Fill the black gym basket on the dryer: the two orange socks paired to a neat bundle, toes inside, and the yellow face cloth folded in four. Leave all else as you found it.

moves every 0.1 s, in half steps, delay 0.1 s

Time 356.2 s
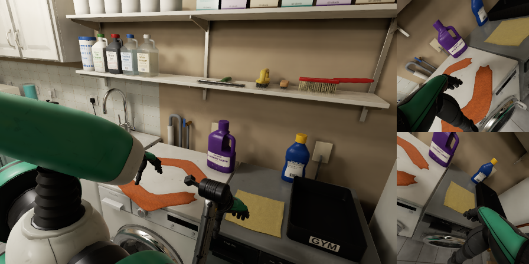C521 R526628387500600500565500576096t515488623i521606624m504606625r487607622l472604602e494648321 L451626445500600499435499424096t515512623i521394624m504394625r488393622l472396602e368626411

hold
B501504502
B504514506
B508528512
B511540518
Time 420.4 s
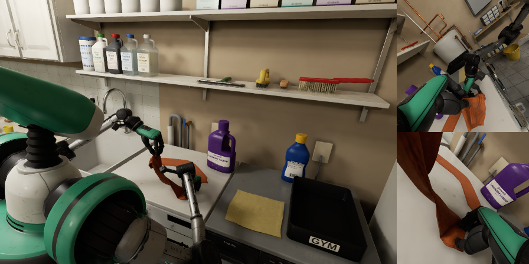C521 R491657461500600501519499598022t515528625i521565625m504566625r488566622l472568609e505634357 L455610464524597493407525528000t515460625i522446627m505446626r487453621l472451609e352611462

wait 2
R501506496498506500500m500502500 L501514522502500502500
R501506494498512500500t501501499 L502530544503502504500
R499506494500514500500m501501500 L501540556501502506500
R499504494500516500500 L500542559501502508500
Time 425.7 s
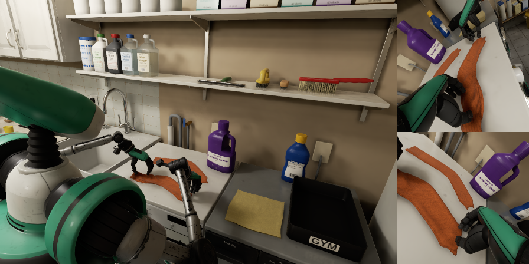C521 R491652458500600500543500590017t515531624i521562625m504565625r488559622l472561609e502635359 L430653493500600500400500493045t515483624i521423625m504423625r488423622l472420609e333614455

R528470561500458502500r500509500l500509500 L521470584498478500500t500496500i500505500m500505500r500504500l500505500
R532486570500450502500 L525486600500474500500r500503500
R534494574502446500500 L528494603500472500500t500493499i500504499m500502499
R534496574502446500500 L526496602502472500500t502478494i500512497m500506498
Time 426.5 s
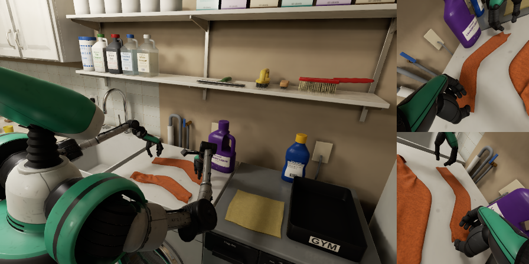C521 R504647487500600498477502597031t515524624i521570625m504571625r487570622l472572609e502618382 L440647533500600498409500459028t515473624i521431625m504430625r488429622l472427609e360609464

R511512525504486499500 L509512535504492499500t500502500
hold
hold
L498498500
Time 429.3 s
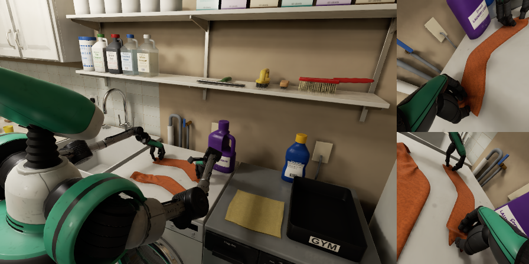C521 R506657494499600502466498594015t515529624i521559625m504560625r487558622l473561609e496613391 L443658541503600502411503455018t515471624i521438625m504440626r488440622l472438609e371608463

R499510506t500506500i500495500m500496501r500494499l500494500 L507510505t500496500i500505500m500506499r500505500l500506500
R499510504t500506500i500495500m500496500r500494500l500494500 L507510505t500496500i500505500m500505500r500505500l500506500
R499510504t500506500i500495500m500495500r500495500l500494500 L506508503i500505500m500504500r500505500l500506500
R499510506t500506499i500495499m500495500 L506508503t500496500i500505500m500505500r500505500l500505500
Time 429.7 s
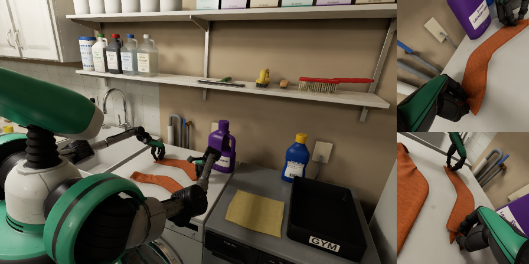C521 R506657495499600502466498594005t515534625i521554625m504555625r487551621l472554610e495612392 L444658541503600502411503455008t515468624i521443625m504446625r488445622l472445610e374607463

Rt500507499i500495498 Lt500496501i500505500m500505500r500506500
Rt500509499i500496499m500495500 L502510502t500496500i500505499m500505500
Rt500512496i500496498m500499499 Lt501494500i500505499
Rt503530487i498485494m501493496 Lt501489497i500506498m501504498
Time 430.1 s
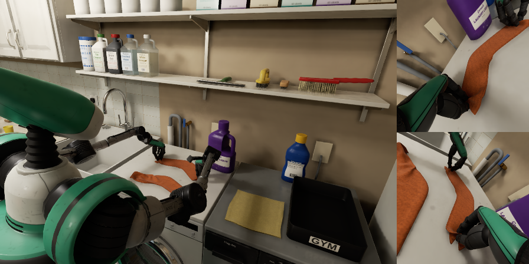C521 R505657495499600501466498594000t515536626i521550625m504550625r487547621l472549610e495611393 L445658542503600502411503455000t514465625i521449626m504451626r487452622l472451610e375607463

Rt506544475i497476488m501489493 Lt504472488i499515493m501508495
Rt506546472i495475486m501487493 Lt506457476i497524488m502513492
Ri493477487 Lt507454473i498526486m501515492
R502504500i495475486 L498506502i499527486
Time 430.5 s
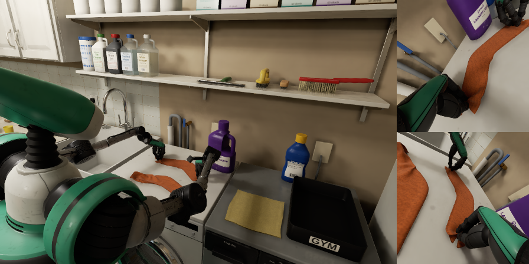C521 R505657496499600501466498594000t514541624i522548625m504549625r487547621l472549610e495612393 L445658542503600502411503455000t514463625i519449626m503451626r488453622l472451610e375607463

R502484500 L498484498496500503500
R500456498498500498500 L497456494497500504500
R497430494498496498500t508542473m502485492 L494428487497500504500t506456473i496528485
R494418487498492498500 L487416478
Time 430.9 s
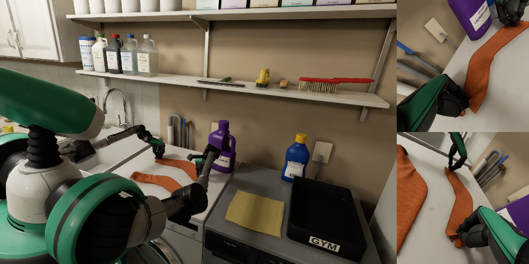C521 R505653496500600501466499594000t514543624i522549625m503550626r487547621l472549610e496611393 L445655542501600501411501455000t516461624i522449626m505452626r488453622l472451610e374606464

R492418483498486500500 L479418466498498502500
R487424480500480500500 L474426457
R487436476500476500500 L469438448
R486446474500474500500 L466448442
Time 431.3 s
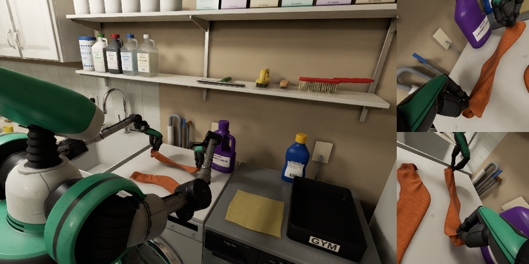C521 R504637492501600500457500590000t514544623i522549625m504551626r487547621l472549610e498606392 L441638535500600500411500454000t516461624i522449626m505452626r488453622l472451610e364605465

R488460473498476500500 L466462442498500500500
R489472477498482502500 L471472451e449498495
R494486487500490502500 L484486472
R497496496500496500500
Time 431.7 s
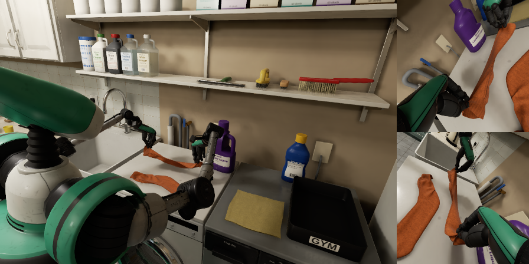C521 R501628487500600500443501582000t514544623i522549625m505552627r487547621l472549610e500604392 L434629524500600500412500453000t516461624i522449626m505452626r488453622l472451610e351606464

hold
L500500500
hold
R500498498
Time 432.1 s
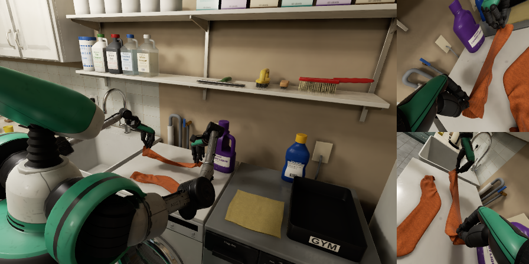C521 R501627487500600500441501581000t514544623i522549625m505552627r487547621l472549610e500604392 L434629523500600499411499454000t516461624i522449626m505452626r488453622l472451610e349605464

hold
hold
hold
hold
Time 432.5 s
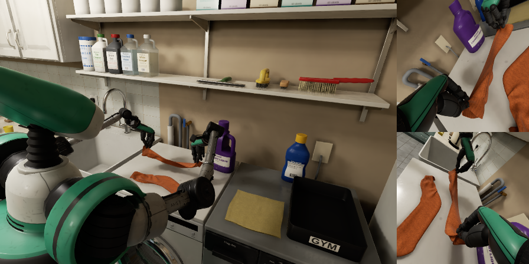C521 R501627487500600500441501581000t514544623i522549625m505552627r487547621l472549610e500604392 L434628523500600499411499454000t516461624i522449626m505452626r488453622l472451610e349605464

hold
hold
hold
hold
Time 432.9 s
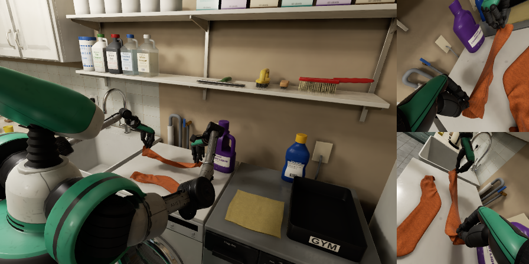C521 R501627487500600500441501581000t514544623i522549625m505552627r487547621l472549610e500604392 L434629523500600499411499454000t516461624i522449626m505452626r488453622l472451610e349605464

hold
hold
hold
hold
R489510475 L487510478
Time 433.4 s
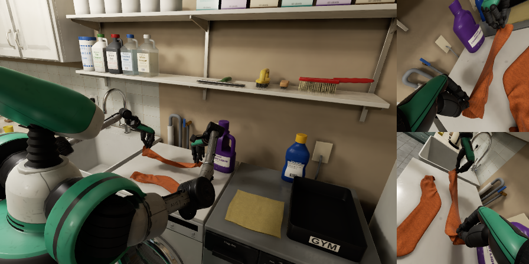C521 R501627487500600500441501581000t514544623i522549625m505552627r487547621l472549610e500604392 L434629523500600499411499454000t516461624i522449626m505452626r488453622l472451610e349605464

R477522449 L474520453
R471532431 L463530436502498500500
R468532428 L463532430
R467540432 L465540434
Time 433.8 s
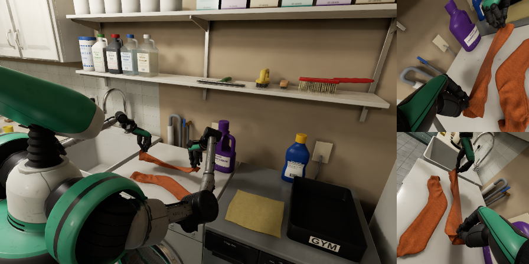C521 R497631478501600500441500581000t514544623i522549625m505552627r487547621l472549610e504614384 L429632515500600500412500453000t516461624i522449626m505452626r488453622l472451610e340608461

R470546437498498502500 L468546442
R475552447e509542442 L473552449
R478554455 L476554455
R481552462 L481552462
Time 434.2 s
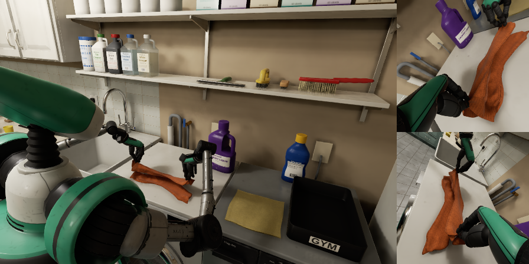C521 R491640465500600500441500581000t514544623i522549625m505552627r487547621l472549610e506625371 L422642502500600501412500453000t516461624i522449626m505452626r488453622l472451610e327610454

R484548470 L484546472
R489544479 L489542481
R492540489 L494538489
R497526494 L499522494
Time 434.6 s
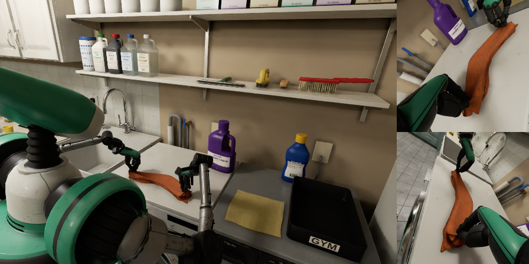C521 R488651459500600500441500581000t514544623i522549625m505552627r487547621l472549610e506631362 L419652496500600500412500453000t516461624i522449626m505452626r488453622l472451610e321610450

hold
hold
hold
Rt508540475 Lm501514491
Rt506533481i497481490m500489493r500504501l499503501 Lt505463479i497522489m500509494r499496501l499497501
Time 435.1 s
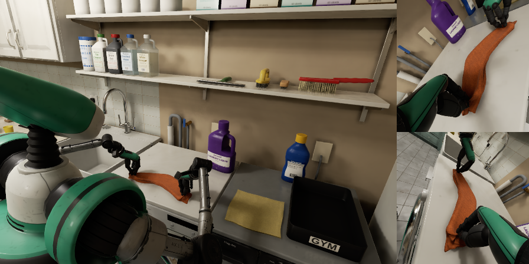C521 R487654458500600499441500581000t514544623i522549625m505552627r487547621l472549610e505632361 L419655495500600500412500453000t516461624i522449626m505452626r488453622l472451610e320611449

Rt503508495i499502499m499507498r499516502l497514502 Lt501488494i499500499m499489500r499482502l497484502
Rt502477502i500524502m500521500r498533502l498527501 Lt500518500i500475501m500470502r499472502l499471501
R500498500t502466502i500528501m501525500r499530499l501528499 Lt499529501i499474500m500469502r499467500l501471499
Rt502464501i499524499m501519500r501519498 Lt500533502i499477499m501481499r501481498
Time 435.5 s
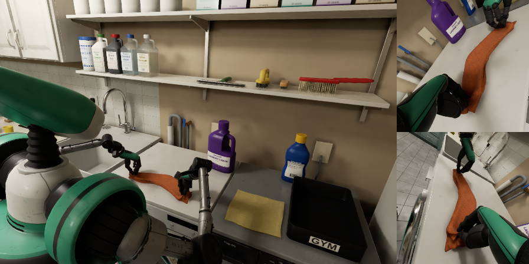C521 R487654458500600499441500580001t513542622i522556626m503560626r486564624l469563612e505632361 L419655495500600500412500453003t515459622i521442627m503440626r486437624l469435612e320611449

Rt500482499i499515498m500512499l502510498 Lt500517500i500487498m501490498l502491498
Rt500495499i500507499l501505499 Lt500505500i500494499
Rt500501500i500503500 Li500498500
Lt500499500
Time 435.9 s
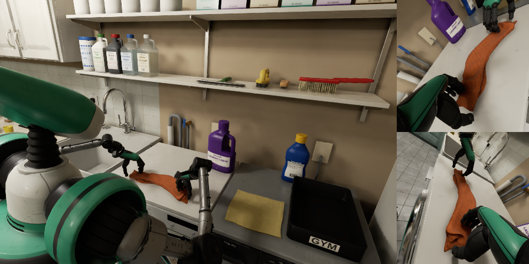C521 R487654458500600499441500581056t515510624i521581625m504580625r487583622l472583610e505632361 L419655495500600500412500453056t515490625i521419625m504419626r487418622l472416610e320611449

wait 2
R500498500 L500498500
R500496500 L500496500
R500494500 L500494500
R500494500 L500494500
R500494500 L500494500
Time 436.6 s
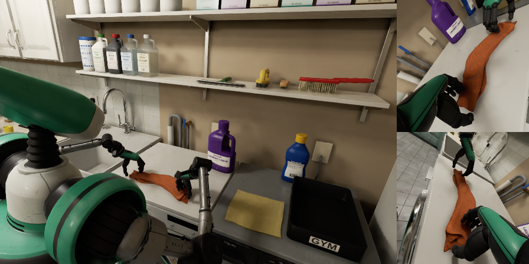C521 R487653458500600499441500581056t515511624i521583625m504582625r487583622l472585609e505632361 L419654495500600500412500453056t515489625i521418626m504417625r487418622l472415609e320611450

R500492498 L500492500
R500490498 L498490500
R500492500
hold
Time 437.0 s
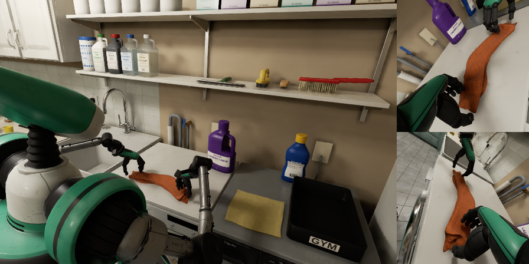C521 R487652458500600500441500581056t515511624i521583625m504582625r487583622l472585609e506631362 L419652495500600500412500453056t515489625i521418626m504417625r487418622l472415609e320610450

hold
L502498500500502500500
R498500502 L506496497500514500500
R499498504500498500500 L510496497500528500500
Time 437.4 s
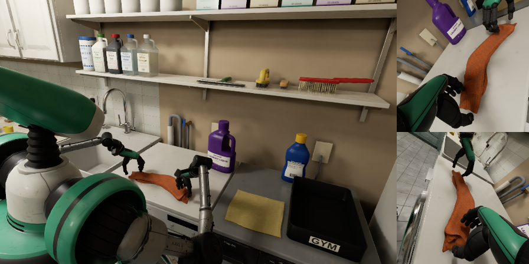C521 R487651458500600499441500581056t515511624i521583625m504582625r487583622l472585609e506631362 L419652495500600500411500454056t515489625i521418626m504417625r487418622l472415609e320610450

R497498506500496500500 L512496496500538500500
R497498506500494500500 L514494496500544500500
R497498506500494500500 L516494496500546500500
R497498506500496500500 L516494496500546500500
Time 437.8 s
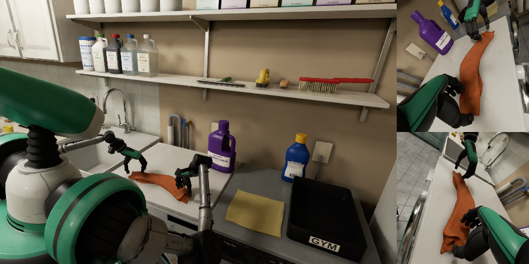C521 R487651459500600499438500579056t515511624i521583625m504582625r487583622l472585609e505631363 L422651494500600500402500481056t515489625i521418626m504417625r487418622l472415609e324611452

R497498506500496500500 L514496496500540500500
R499498506 L510496497500532500500e524500513
R499498504502498500500 L506498497500518500500
hold
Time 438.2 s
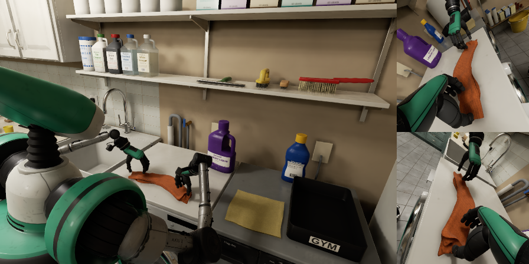C521 R486651461500600499436500577056t515511624i521583625m504582625r487583622l472585609e505630365 L424650494500600500400500508056t515489625i521418626m504417625r487418622l472415609e330613454

hold
hold
R502510500 L498510500
R502526500502500502500 L498534502
R502530498 L498542502500498500500
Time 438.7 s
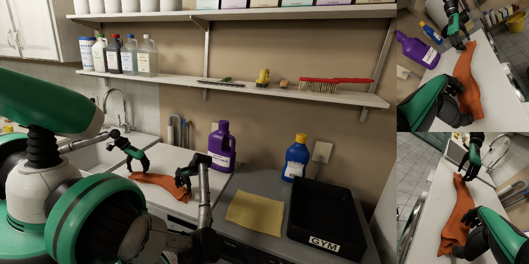C521 R486652461500600500436500577056t515511624i521583625m504582625r487583622l472585609e505630365 L424651493500600500400500509056t515489625i521418626m504417625r487418622l472415609e330613455

R500520498502500502500 L500528500
R500510500 L500512500
R500508500 L500508500
R500506500
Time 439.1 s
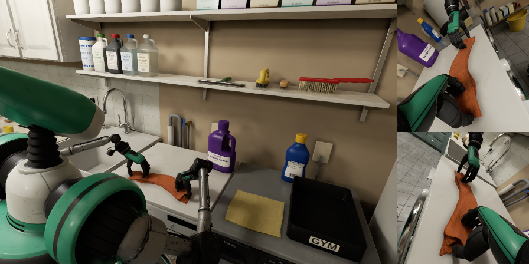C521 R486656461499600501436498577056t515511624i521583625m504582625r487583622l472585609e504632363 L424657494500600500400500508056t515489625i521418626m504417625r487418622l472415609e330615454

L500504500
Ri500499500
R500504500m501500500
hold
R498506502t500506500i500495500m500495500r500495500l500495500 L500504500t500495500i500505500m500505500r500505500l500505500
L502506500
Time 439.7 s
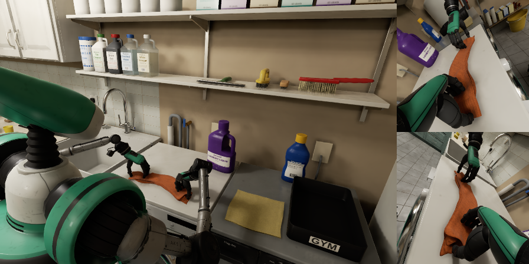C521 R486657461499600502436498577056t515511624i521582625m504582625r487583622l472585609e504632363 L424658494501600500400501508055t515489625i521418626m504418625r487418622l472415609e330615454

R497506504i500495500m500495500r500495500l500496500 L506506499i500505500m500505500r500505500l500505500
R495508507t500505500i500495500m500495500r500495500l500495500 L506508499t500496500i500505500m500505500r500506500l500505500
R495508507i500495500m500495500r500495500 L506508499t500496500i500506500m500505500r500506500l500505500
R495508505t500504500i500495500m500495500r500495500l500495500 L506508499t500496500i500506500m500505500r500506500l500505500
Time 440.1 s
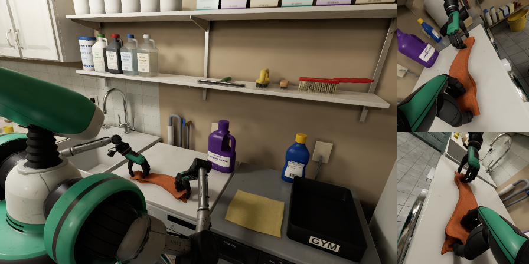C521 R485657462499600502436498577045t515515624i521576625m504575625r487576622l472577609e503632364 L425658494501600500400501508044t515484625i521424626m504424625r487425622l472423609e331615454

R497508504t500504500i500495500m500496500r500495500l500495500 L506508501t500496500i500506500m500505500r500506500l500505500
R497508506t500504500i500495500m500496500r500494500l500495500 L506508501t500495500i500506500m500505500r500506500l500505500
R495508507t501505500i500495500m500496500r500495500l500495500 L506510499t500495500i500506500m500504500r500506500l500505500
R495508507i500494500m500496500r500494500l500495500 L504508499t500495500i500506500m500504501r500506500l500505500
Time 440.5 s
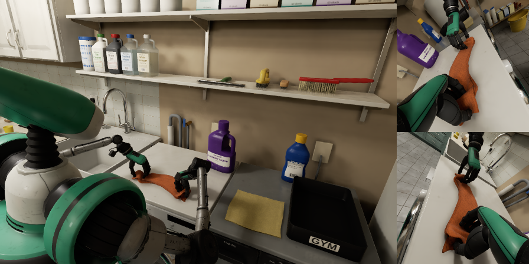C521 R485657463499600502436498577037t514518624i521570626m504570625r487569622l472571609e503632365 L427658493501600500400501508034t515479625i521431626m504430625r487433622l472429609e332616454

R497508506t501505500i500494500m500496500r500494500l500495500 L504508499t500495500i500506500m500504501r500506500l500505500
R497508504i500494500m500496501r500494500l500495500 L506510501t500494500i500507500m500505500r500506499l500505500
R495510505t500505501i500494500m500496501r500494500l500494500 L506510501t500494500i500507500m500506500r500506499l501506500
R495510507t500505500i500494499m500496500r500494500l500494500 L504508499t500494500i500507500m500505500r500506500l501506500
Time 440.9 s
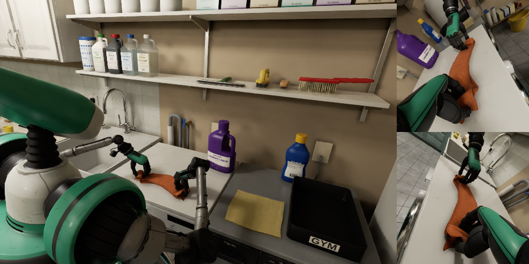C521 R484657464499600502436498577028t515521624i521565626m504565625r487562622l472566609e503632366 L428658493501600500400501508024t515474625i521436626m504435625r487440622l472435609e333616454

R495510507t500506500i500493500m500495500r500494500l500494500 L504508499t500494499i500508499m500505500r500505500l500506500
R495510505t500507500i500494500m500495500r500494500l501494500 L506510501t500493500i500508499m500505500r500505500l500505500
R497510504t500507500i500494500r500494500l501494500 L506510501i500508499m500505500r500505500l500505500
R497510504t500507499i500493499m500495500r500494499l500494500 L504510501t501495500i500502500m500505500r500505500l500506500
